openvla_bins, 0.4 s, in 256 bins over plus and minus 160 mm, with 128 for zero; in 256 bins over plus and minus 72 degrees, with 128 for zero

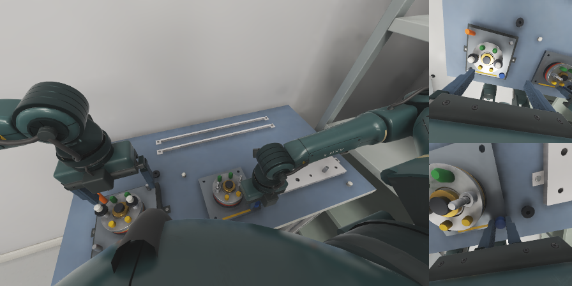R 125 178 507, 0 67 74, 95 -23 20, 22. L -198 102 368, 0 67 74, 95 -23 20, 107. Base. Camera 531, 0 -67 -74

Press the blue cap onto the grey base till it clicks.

128 136 136 128 128 128 0 128 128 128 128 128 128 248 128 128 128
